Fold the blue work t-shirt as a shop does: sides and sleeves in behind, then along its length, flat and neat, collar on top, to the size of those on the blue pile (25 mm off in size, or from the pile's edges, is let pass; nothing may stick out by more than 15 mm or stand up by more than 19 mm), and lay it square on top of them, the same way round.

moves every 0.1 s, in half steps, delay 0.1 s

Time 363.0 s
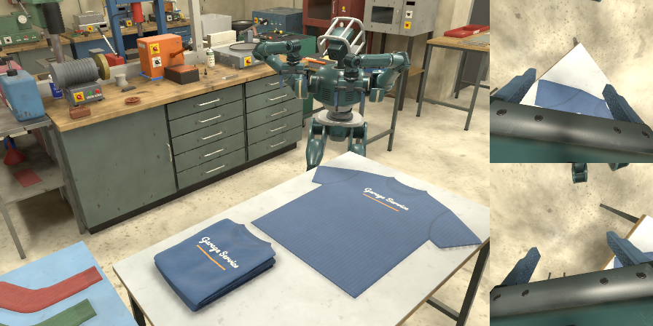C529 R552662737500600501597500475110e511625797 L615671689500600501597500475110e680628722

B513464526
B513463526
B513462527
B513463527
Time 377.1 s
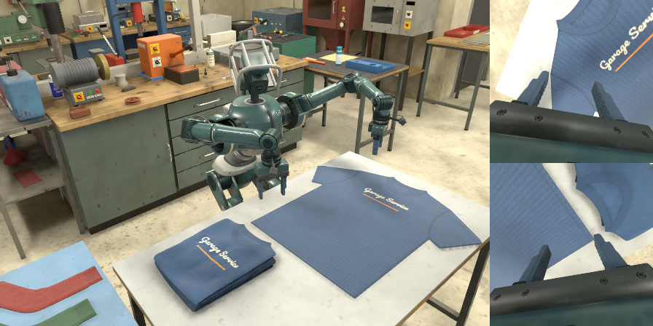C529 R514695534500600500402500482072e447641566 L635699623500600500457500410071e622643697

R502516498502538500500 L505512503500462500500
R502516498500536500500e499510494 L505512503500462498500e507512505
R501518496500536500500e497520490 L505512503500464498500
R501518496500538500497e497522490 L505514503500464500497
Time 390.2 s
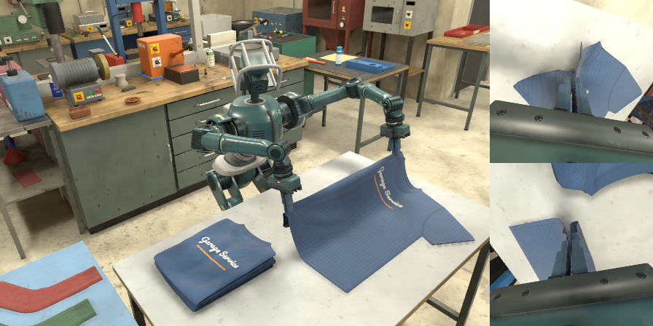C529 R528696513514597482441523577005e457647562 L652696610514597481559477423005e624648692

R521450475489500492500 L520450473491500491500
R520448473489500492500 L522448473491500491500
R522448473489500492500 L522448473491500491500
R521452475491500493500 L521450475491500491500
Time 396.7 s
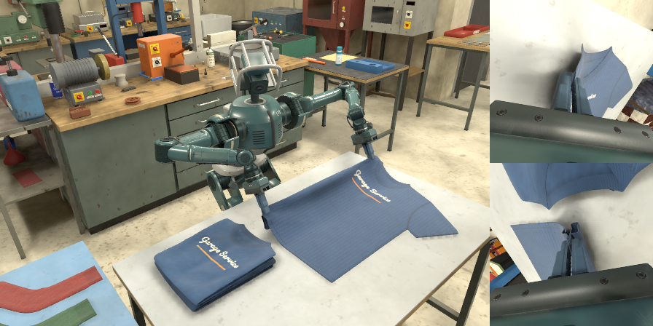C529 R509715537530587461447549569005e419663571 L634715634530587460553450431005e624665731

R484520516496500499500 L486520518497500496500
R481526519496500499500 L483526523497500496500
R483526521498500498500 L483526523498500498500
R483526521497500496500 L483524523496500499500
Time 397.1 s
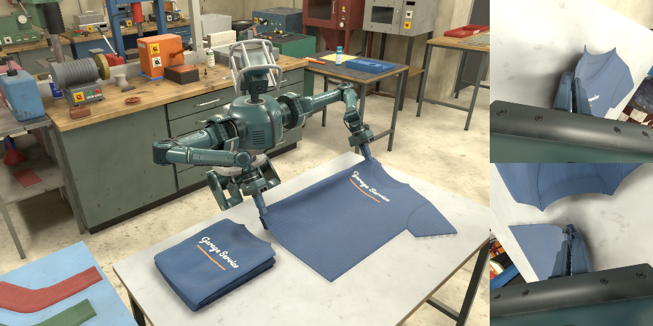C529 R506719541531586459447551568005e414667573 L631719638532585459552448432005e623669736

R483526521495502497500 L483524523
R483526521 L483526523497500496500
R483524521498500498500 L485526520497500496500
R481526521498500498500 L485526520
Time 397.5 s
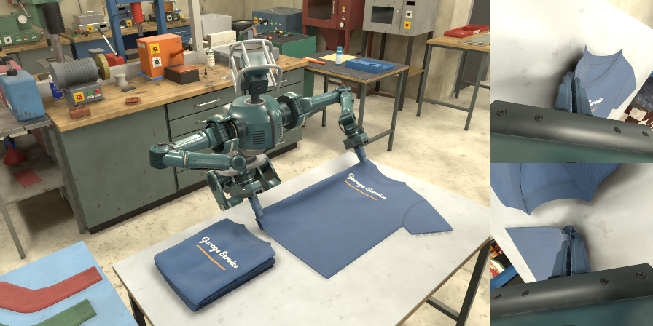C529 R503725545533584457449554567005e410672576 L627725643533584457551445433005e620674741

R483526521495500497500 L483524521498500498500
R486518518 L486518518495500497500
R488510516498500498500 L488512516
R488508512498500498500 L490508516498498498500
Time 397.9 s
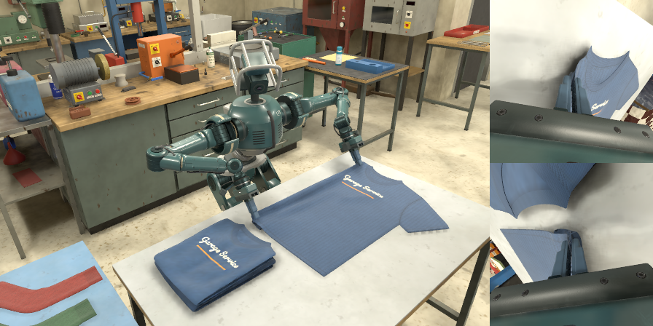C529 R500729550535583456450556566005e406676580 L624729647534582455550443435005e618678746

R488508512496500499500 L490508516498498498500
R488508514 L490508514498500498500
R490508514498500498500 L492506513
R493504507 L495504509500500498500
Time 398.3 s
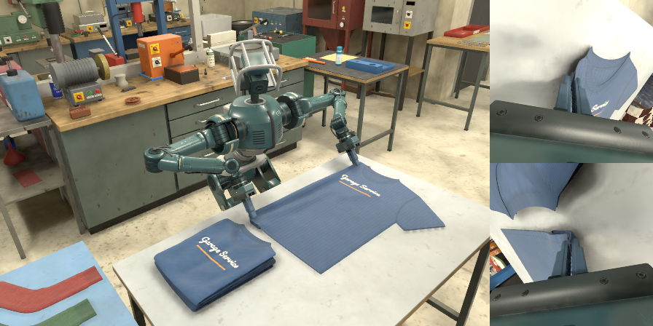C529 R497731553535582454450558565005e403679583 L622731650535581454550442436005e615680750

hold
hold
hold
hold
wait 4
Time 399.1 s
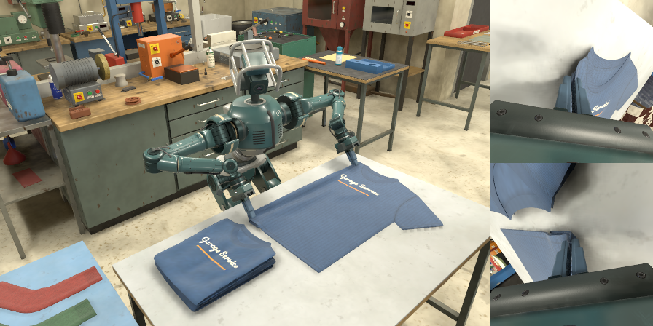C529 R497731554536581454450558564005e403679584 L622731650536581453549441436005e615681750

hold
R498498500500500502514 L498498500500500500513
R498496502502500502528 L498496502502500502527
R498494502502500502500 L497492505505500503500
R496492503505500503517 L499490504505500503513
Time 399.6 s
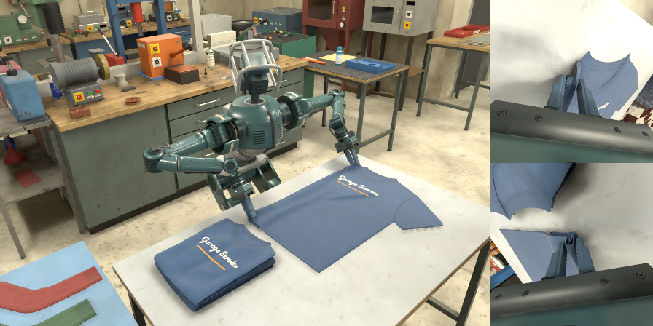C529 R496730554535582455450557565026e403679583 L621730651535582455550443435029e615680750

R488486502509500507500 L504488514509500507500
R478480499512500510506 L510484525514500510507
R471472498514500512500 L513472531516500512500
R473460498518500514510 L514460528518500514510
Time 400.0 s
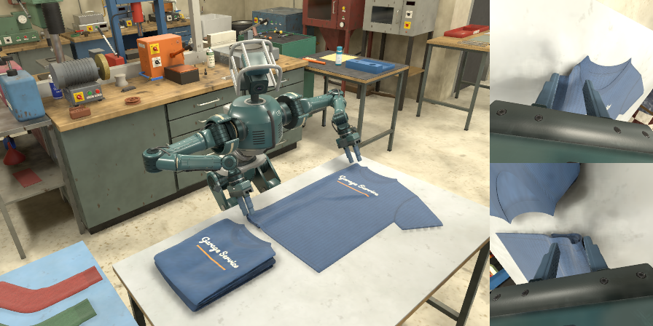C529 R492726554529588462446548569040e402679584 L623726655529588462553452430040e614681751

R483442494523500517500 L515442518521500517500
R494434489523500519500 L513434504523500517500
R501454492514500512500 L508454499516500512500
R502484498 L502484498
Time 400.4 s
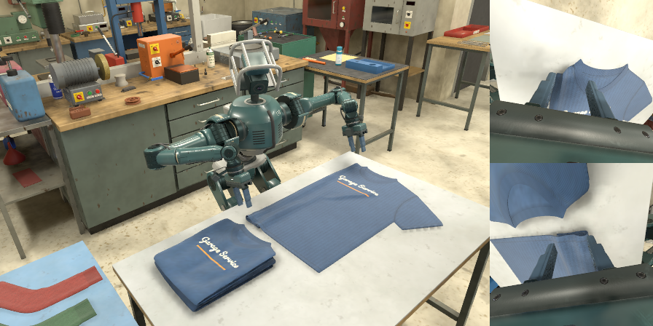C529 R490714552519595475442531575050e407673579 L626714657519595476558469424051e618675745

L500498500
hold
hold
hold
R511490494504500501500 L503490490502500502500
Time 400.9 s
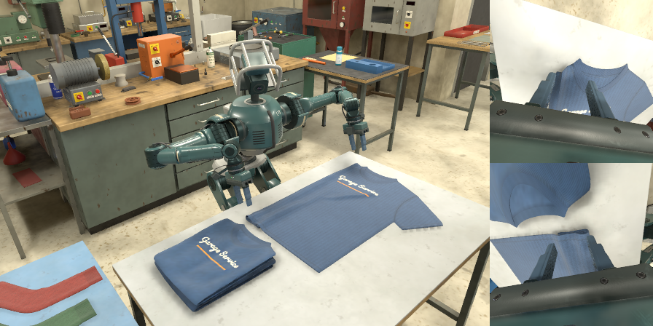C529 R490714552519595475442531575050e407673579 L626714657519595476558469424051e618675745

R522476487507500505500 L507476477505500503500
R530466482507500507500 L511468466507500507500
R531462479509500507500 L513462462509500507500
R537458476509500507500 L514456458511500506500
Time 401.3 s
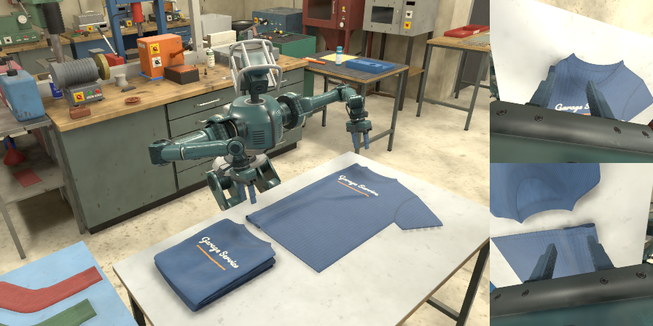C529 R496707548515597481441524577050e415665573 L628708651515597481559476423051e623667735

R539456474509500509500 L516456455509500509500
R542452472511500508500 L517454453512500510500
R542452472511500508500 L517452451511500508500
R541454474511500508500 L515452451511500508500
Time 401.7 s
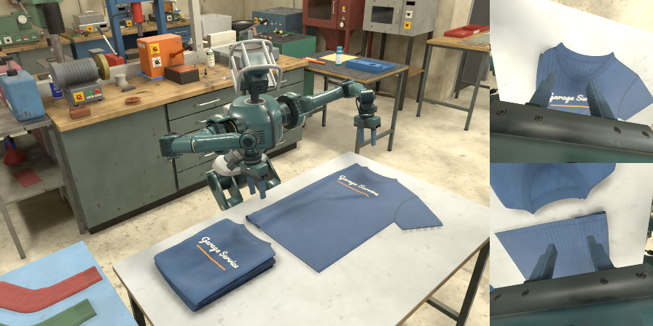C529 R504697542508599489440513578050e429655567 L631697640508599489560487421051e626657720

R541454474511500508500 L513454454509500509500
R539456474509500507500 L514458458509500507500
R533462477507500507500 L513462462509500507500
R529466480507500507500 L511466466509500505500
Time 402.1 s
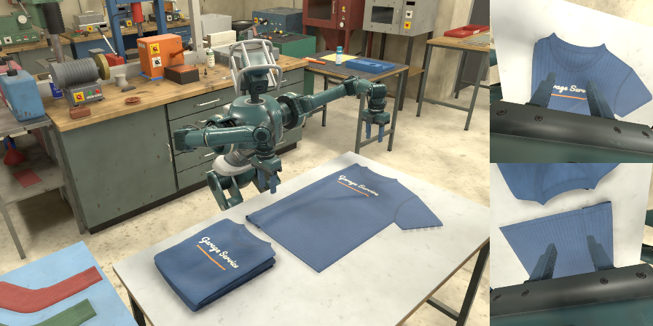C529 R512688536502600497439504579050e443648564 L634688631502600497561496421051e625650706

R524474484507500505500 L510472472507500505500
R513484492 L506484485
hold
L500500500
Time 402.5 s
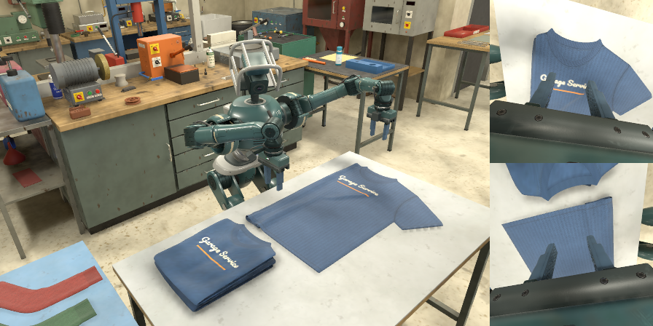C529 R516684534500600500439500579050e449646564 L635684627500600500561500420051e624648699

hold
hold
B509500500
B524500500
B539500500
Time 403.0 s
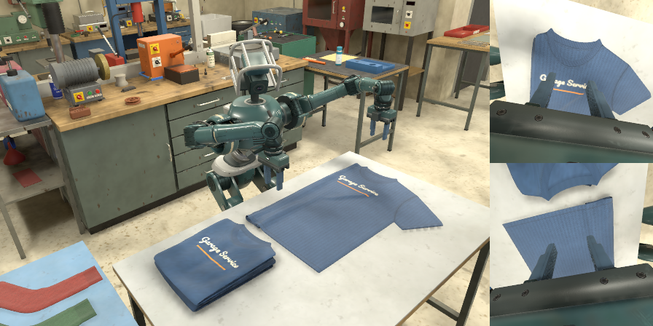C529 R517684533500600500439501579050e452646560 L636684626500600500561500421051e627648696

B549500500
B552500500
B547500500
B537500500
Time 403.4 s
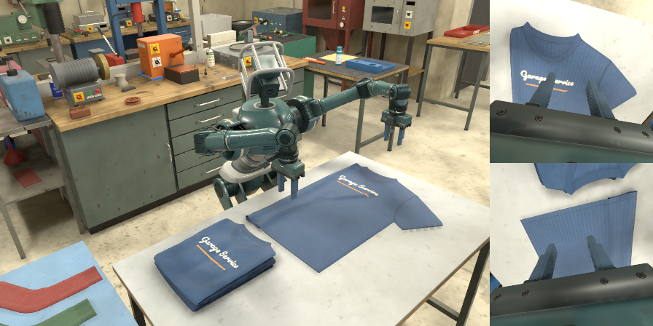C529 R530684516500600500439500579050e465646544 L650684608500600500561500421051e640648679

B522500500
hold
hold
hold
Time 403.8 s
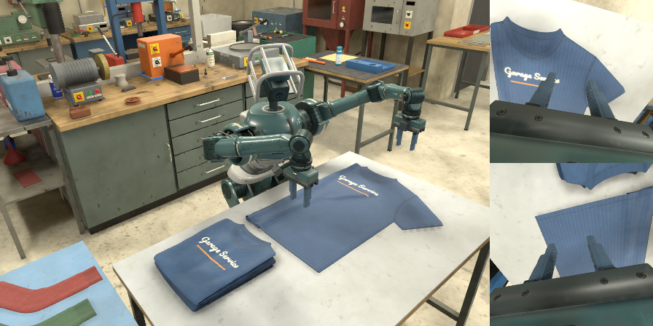C529 R535684509500600500439500579050e468646539 L654684602500600500561500421051e643648674

hold
hold
R500500500
hold
hold
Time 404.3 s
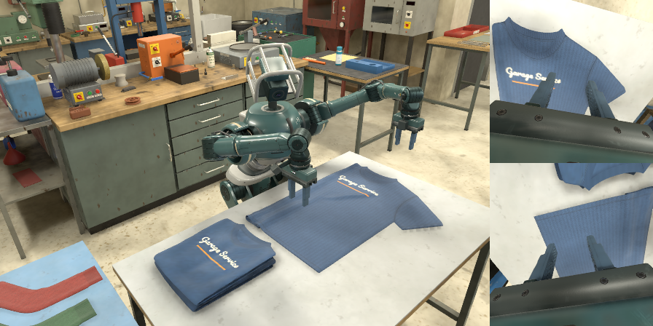C529 R535684510500600500439500579050e468646539 L654684603500600500561500421051e643648675

R500516498 L502516498
R501532496500500500503 L504532497
R501546494 L504544497
R501552496 L505550495500500500503
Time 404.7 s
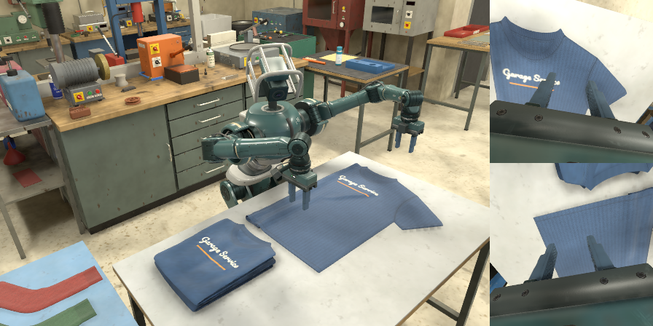C529 R535690509500600500439500579050e467648538 L655690602500600500561500421051e644650675

R501556494 L505558495
R501560492500500500505 L507562495
R501566492 L507564495
R503568492500500500503 L507566495500500500503
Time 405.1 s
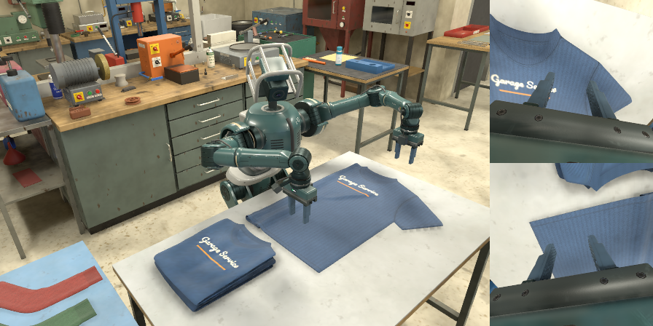C529 R535703507500600500439500579055e466654536 L656703601500600500561500421054e646655675

R503568492 L505568495
R501566492 L507566495
R501564494 L507564495
R501562494500500500503e503516495 L507560495500500500503e503516495
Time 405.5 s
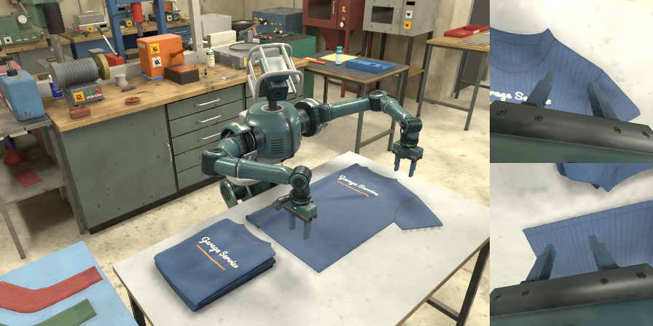C529 R535718506500600500439500579057e467659535 L658718600500600500561500421057e647661674

R503560493 L505558495e503516492
R503552493 L503552495e503516492
R501544494 L504544497
R499538496 L504536497
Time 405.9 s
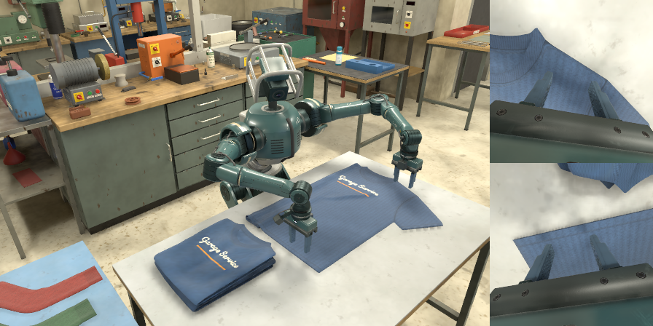C529 R536730505500600500439500579060e468663534 L659729599500600500561501421060e648664673

R500526498 L502524498
R502512498 L502512500
R500504500 L502506500
R500504500 L500506500
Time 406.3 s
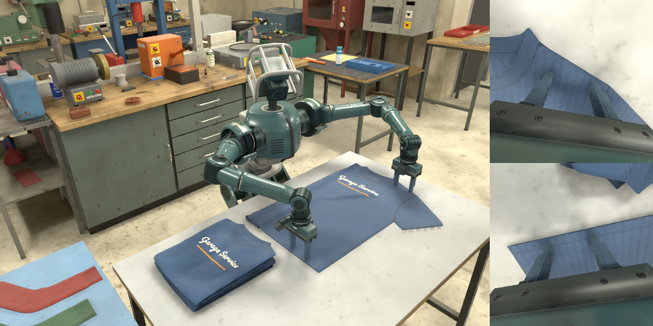C529 R536734504500600500439500579060e468664533 L659733599500600500561500421060e648666672

R500506500 L500506500
R500506500 L500506500
R500504500
hold
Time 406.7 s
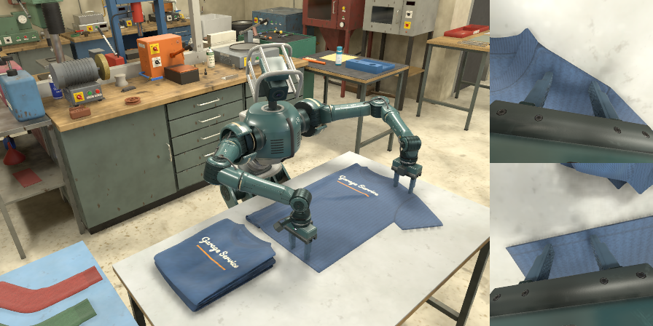C529 R536734504500600500439500579060e469665533 L659734599500600500561500421059e648666672

hold
R498502502500500500496 L498502502500500500496
R496504503500500500490 L496504503500500500490
R496504503 L497504505
R497502505500500500497 L499504504500500500497
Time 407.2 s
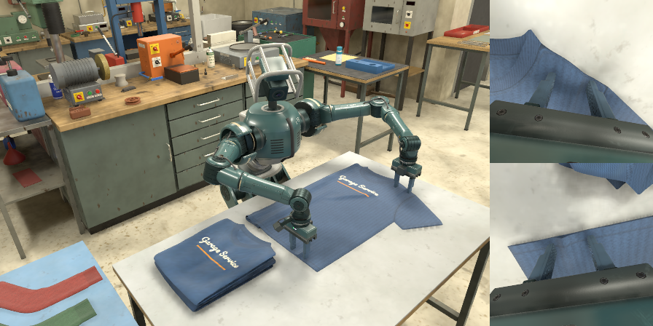C529 R535735505500600500439500579050e468665533 L659734599500600500561500421050e648666673

L497504505
R497504505500500500496 L497504505500500500496
L497504505
R497502505500500500496 L497504505500500500495
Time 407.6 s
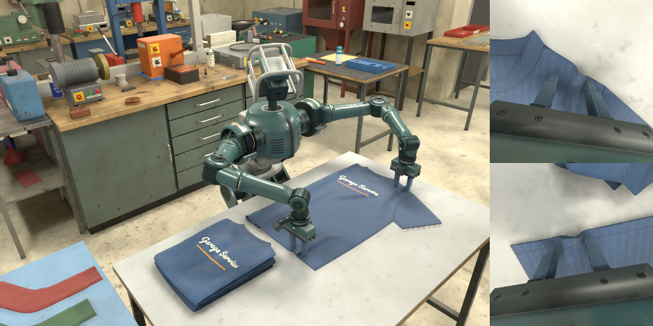C529 R535735506500600500439500579043e467665534 L658734600500600500561500420043e648666673

R497504505 L497504505
R497504505500500500495 L499504504500500500496
R497502505 L497504507
R496504503500500500496 L497504507500500500496
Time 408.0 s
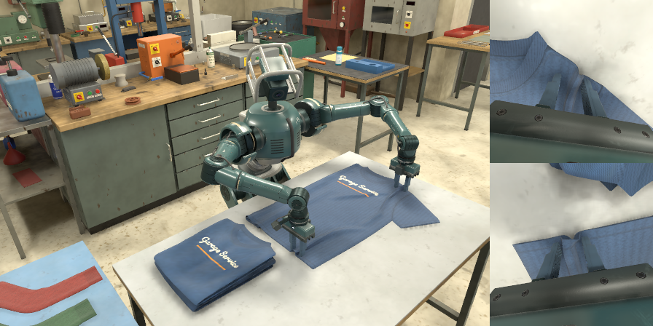C529 R534734506500600500439500579034e466665534 L657734601500600500561500420034e648666675

R496504503 L497504505
R496502503500500500496 L497504505500500500495
R497504505 L497504505
R497504505500500500495 L497504505502500500496
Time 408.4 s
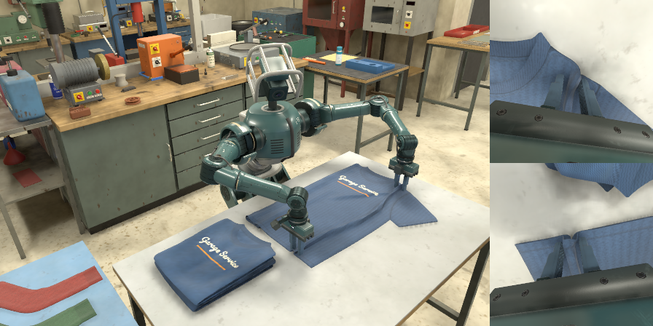C529 R533735507500600500439501579026e465665534 L657734601500600499560500420025e649666676

R497502505 L497504507
R496504503500500500496 L497504505500500500496
R496504503 L497504505
R497504505500500500495 L497504505500500500496
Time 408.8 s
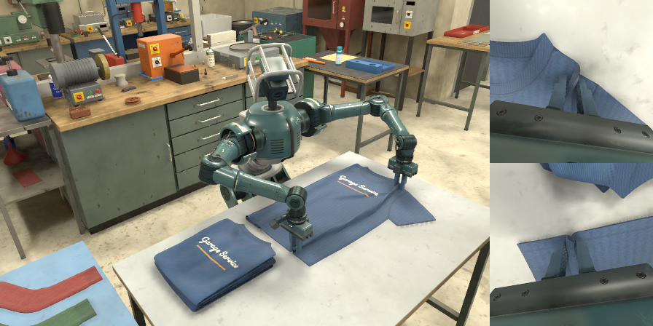C529 R533734508500600499439501579017e464665534 L656734602500600500560500420017e649666676

R497504505 L497504507
R497504505502500500497 L497504507500500500496
R497504505
R496504503500500502497 L499504504502500500497
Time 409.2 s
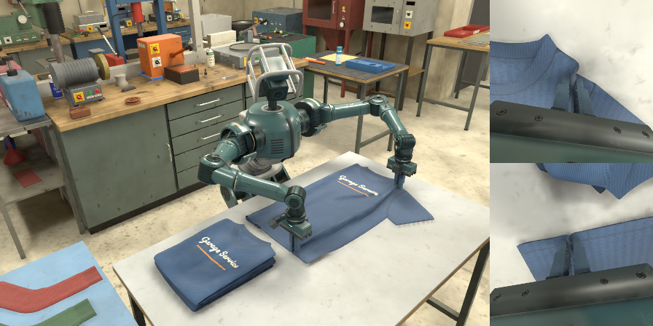C529 R532734509501600500439500579009e463665534 L655734603500600499560499420008e649666678

R496504503 L497504505
R496504503500500500503 L497504505
hold
hold
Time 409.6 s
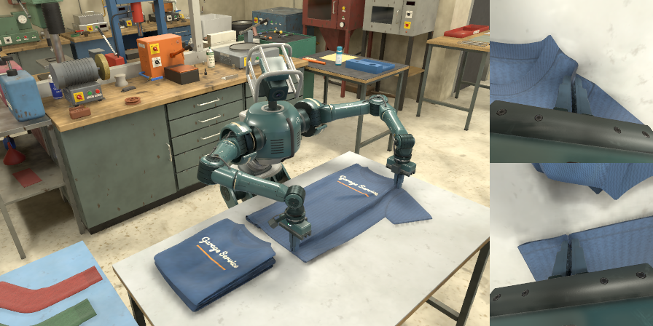C529 R532734510500600500439501579005e462665535 L655734604500600500560500420005e649666678

R500504500500500502495 L500504502500500502490
hold
hold
hold
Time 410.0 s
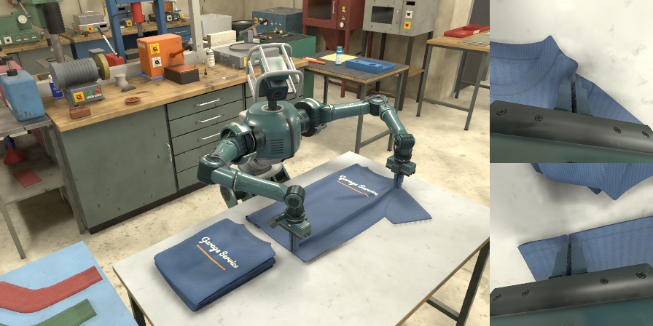C529 R532734510500600500439500579004e463665534 L655734604499600500560500420004e649666678

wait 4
R494490503 L499492506
R489478508 L498482512
R487472508 L496474513
R487470510 L492472515
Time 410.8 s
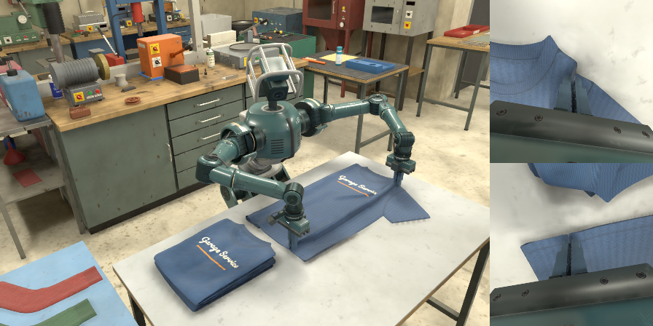C529 R530731511500600500439500579004e460664535 L654731606499600500560500420004e648665680

R481464519 L485464522
R472456530 L477456534
R469452537 L471452539
R471452537 L471454537
